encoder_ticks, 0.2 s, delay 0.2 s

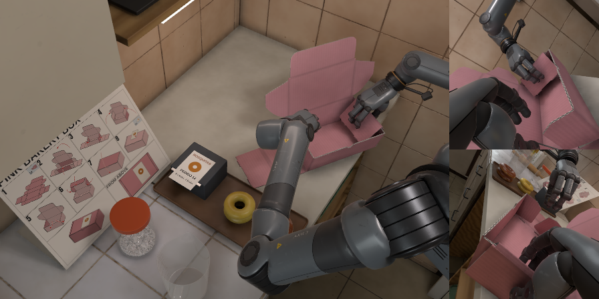R joints 15 46 -24 93 86 -65 -70, 517 -224 949, 9 9 -99, 12 99 10, 34, tips 17 25 123, 26 76 124, 6 77 124, -13 40 62. L joints 20 37 -42 106 67 -41 -52, 531 11 1001, 33 -27 -90, -6 95 -31, 35, tips 17 -21 123, 26 -72 124, 6 -73 124, -13 -40 66. Torso joints 850. Base. Camera -93 639 1995, 54 -32 -78, -51 -86 1
2214,2573,1771,3112,3024,1305,1249,34,17,25,123,26,76,124,6,77,124,-13,40,62,2280,2465,1573,3250,2810,1577,1455,35,17,-21,123,26,-72,124,6,-73,124,-13,-40,66,850,0,0,2048

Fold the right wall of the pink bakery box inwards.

2220,2566,1761,3091,3017,1307,1244,19,17,29,122,26,73,124,6,73,123,-13,40,63,2248,2448,1629,3231,2910,1590,1521,44,17,-16,123,26,-77,124,6,-78,124,-13,-40,66,849,0,0,2048
